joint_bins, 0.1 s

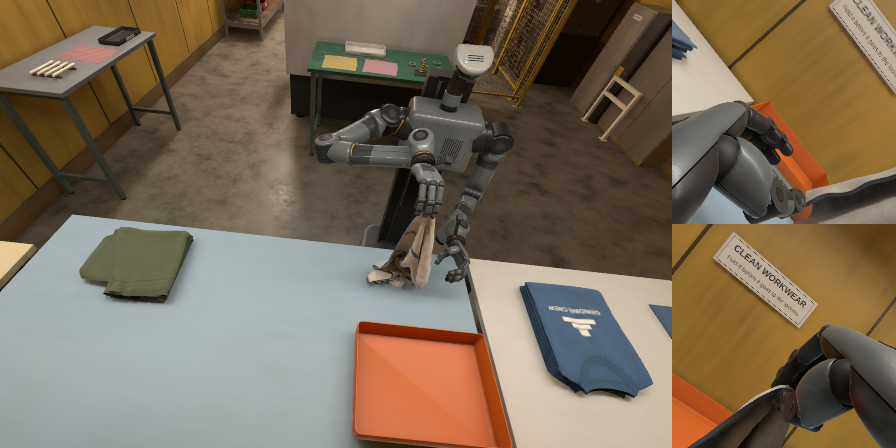R joints 62 58 -45 127 19 -75 70, 616 -76 396, 64 8 -76, 75 10 65, 0, tips 17 43 121, 24 56 124, 6 56 124, -13 50 121. L joints -6 6 -26 104 -67 -18 159, 591 55 144, 71 -71 0, -71 -71 0, 38, tips 17 -20 124, 26 -74 125, 6 -75 125, -15 -75 121. Torso joints 608. Base. Camera 1234 -260 959, -67 -7 -74, -19 98 8

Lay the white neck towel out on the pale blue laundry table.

128 128 128 128 128 128 128 0 128 128 128 128 128 128 128 128 128 128 128 128 127 123 128 126 122 127 130 106 128 128 128 128 128 128 128 128 128 128 128 128 128 128 128 128
